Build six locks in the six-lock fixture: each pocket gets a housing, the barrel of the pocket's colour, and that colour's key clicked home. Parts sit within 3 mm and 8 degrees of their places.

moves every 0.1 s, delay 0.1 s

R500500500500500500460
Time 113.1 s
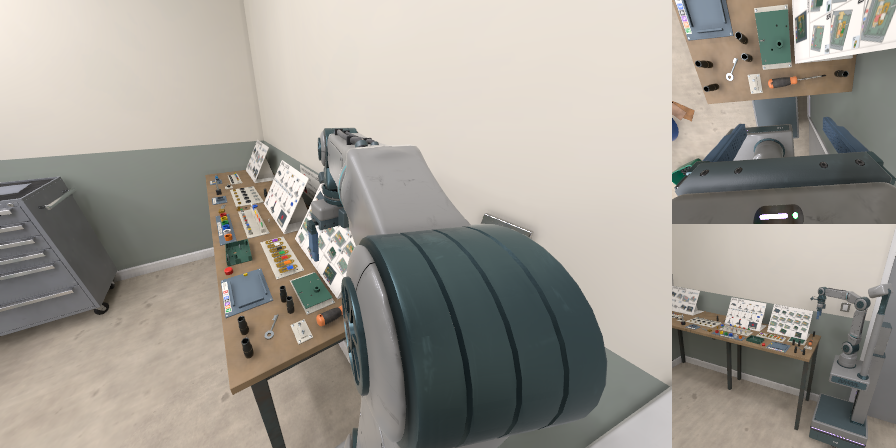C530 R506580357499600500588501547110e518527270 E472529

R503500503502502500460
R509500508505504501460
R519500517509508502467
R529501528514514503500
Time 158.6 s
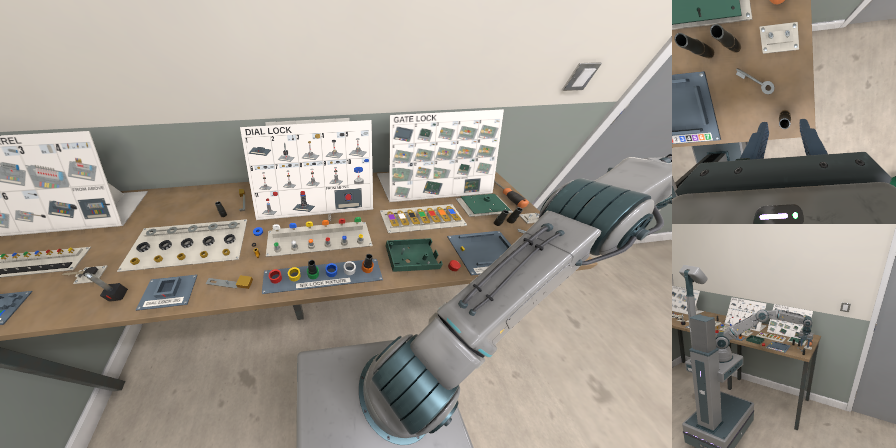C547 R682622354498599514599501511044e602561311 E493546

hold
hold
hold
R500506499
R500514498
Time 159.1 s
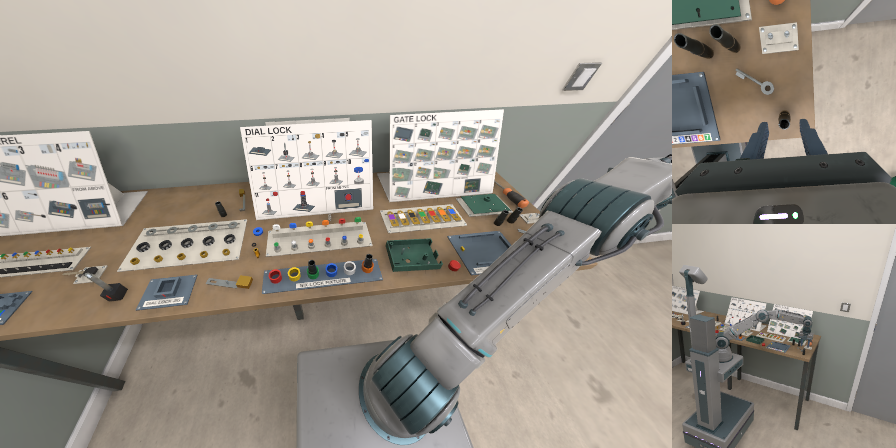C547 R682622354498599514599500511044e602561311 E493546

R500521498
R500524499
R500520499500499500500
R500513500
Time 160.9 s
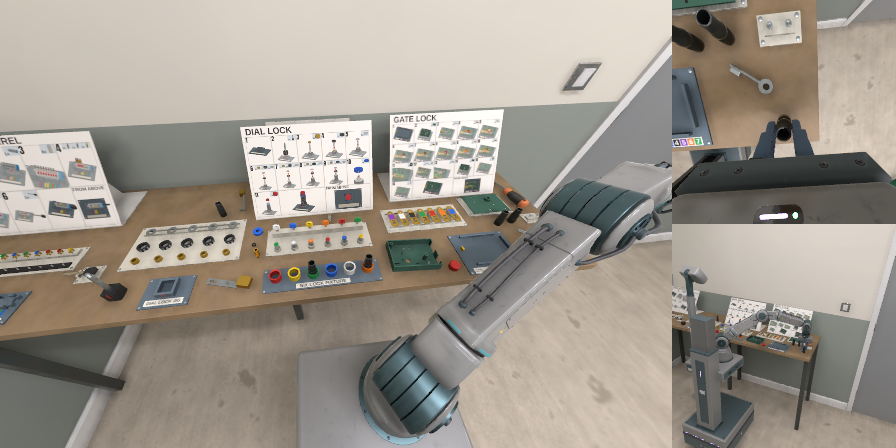C547 R680625353498599514599500511023e600558310 E493546

R472467497500503500500
R463474496500503500500
R456481495500504500500
R450487495499504500500
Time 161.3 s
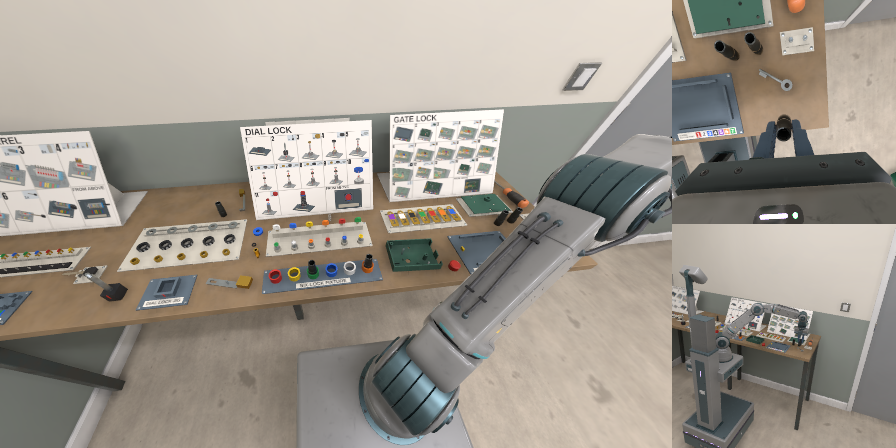C547 R667612352499599515600500507023e585543306 E493546

R448493494499504501500
R447497494500504501500
R447499494500505500500
R447499495500505500500
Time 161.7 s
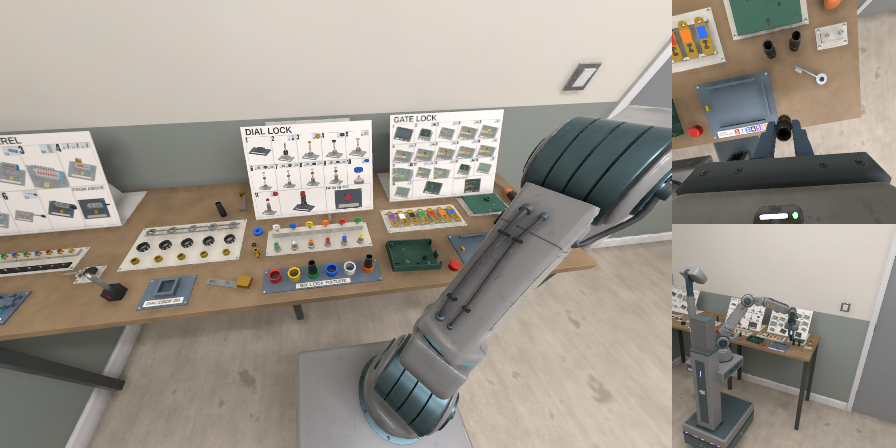C547 R644609350500599515600500500023e567530298 E493546

R448499495499505501500
R448499494499504501500
R447500494500504500500
R447500494500505500500
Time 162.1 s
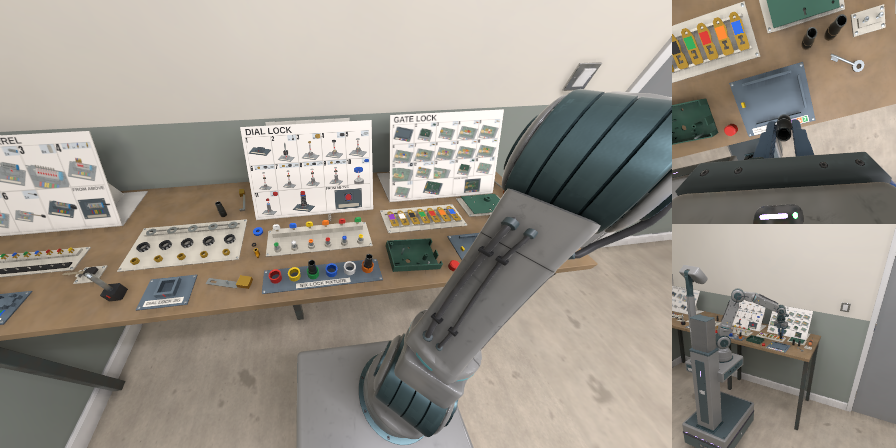C547 R621609347501599514600500493023e552524286 E493546

R447500495500505501500
R447500495500504501500
R447499494500505500500
R447499494499505500500
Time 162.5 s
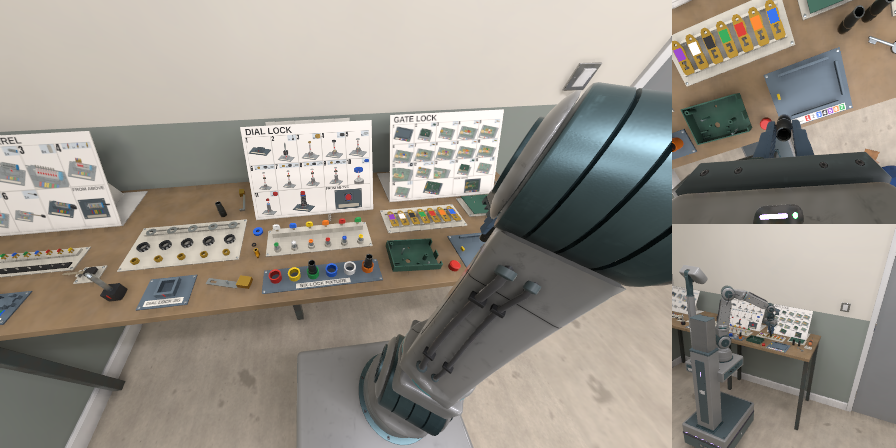C547 R598609345502599515599500486023e542521271 E493546

R448500494499504501500
R448500495500504501500
R447500495500505500500
R447500494500505500500
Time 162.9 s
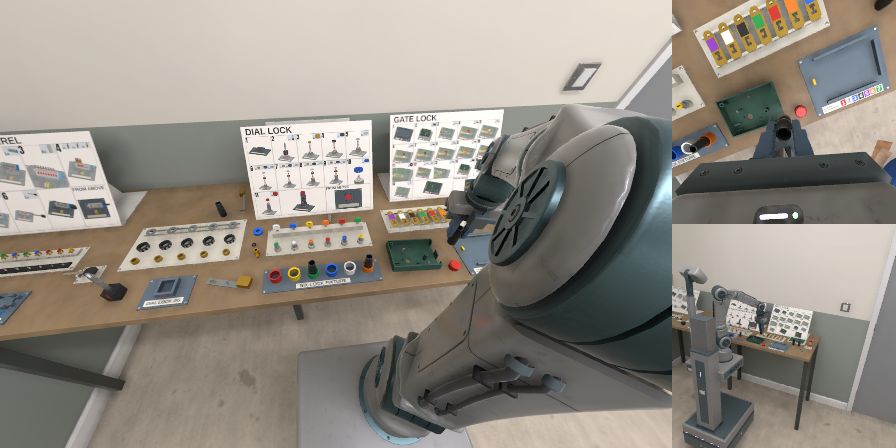C547 R575609343503599514598500479023e536521259 E493546

R447500494500505501500
R447499495500505501500
R447500495500504501500
R447500495500504501500
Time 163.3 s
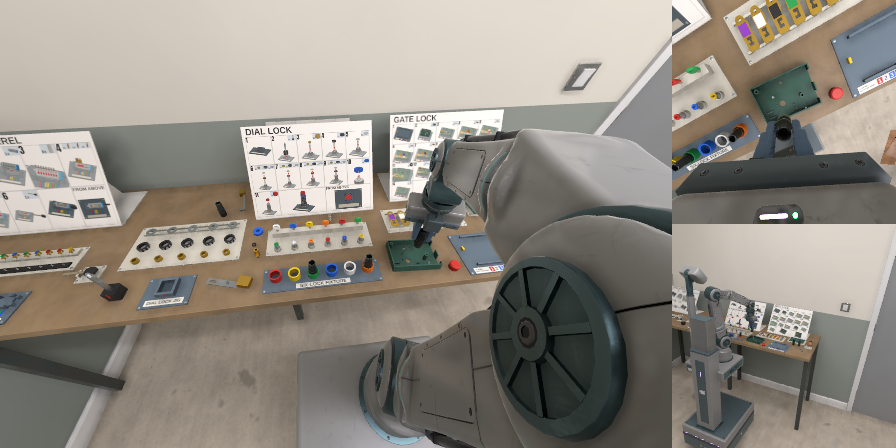C547 R552609340504599514596500471023e533522250 E493546

R447500495500505500500
R448502495500505500500
R449504495500504501500
R454511495500504501500
